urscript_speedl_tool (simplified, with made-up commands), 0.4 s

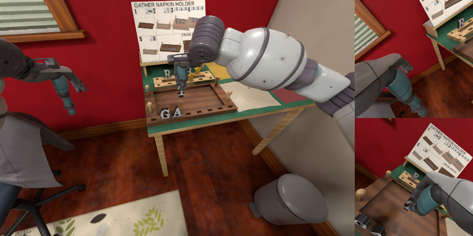R 18 329 499, -2 100 7, -30 -7 95, 9, tips 22 42 154, 30 73 155, 5 71 155. L -397 324 394, 0 100 0, 23 0 -97, 119, tips 22 14 152, 30 -130 154, 6 -130 154. Base. Camera 459, 0 75 67, 100 0 0

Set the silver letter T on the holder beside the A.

right: speedl(in_tool([-0.007, -0.134, -0.006, 0.00, 0.01, -0.04]), a=5)
right: rq_move(255)
right: set_thumb([0.000, 0.000, 0.000])
right: set_index([0.000, 0.000, 0.000])
right: set_middle([0.000, 0.000, 0.000])
left: speedl(in_tool([0.000, 0.000, 0.000, 0.00, 0.00, 0.00]), a=5)
left: rq_move(0)
left: set_thumb([0.000, 0.000, 0.000])
left: set_index([0.000, 0.000, 0.000])
left: set_middle([0.000, 0.000, 0.000])
set_base([0.000, 0.000, 0.000])
